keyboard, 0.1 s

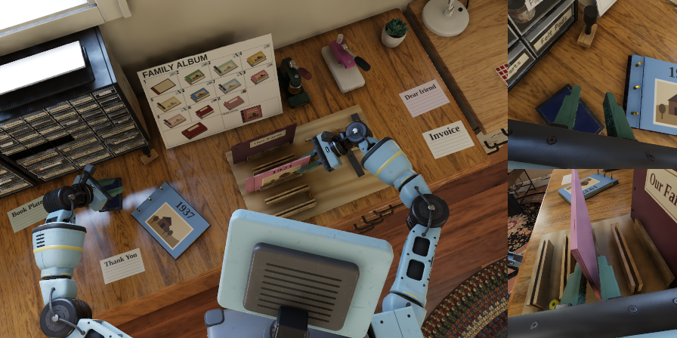R 143 1351 471, -82 47 -32, -37 0 93, 17. L -435 1350 407, 42 79 44, 72 0 -69, 32. Base. Camera 1435, 0 95 32, 100 0 0

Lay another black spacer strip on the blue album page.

R> d1 x17
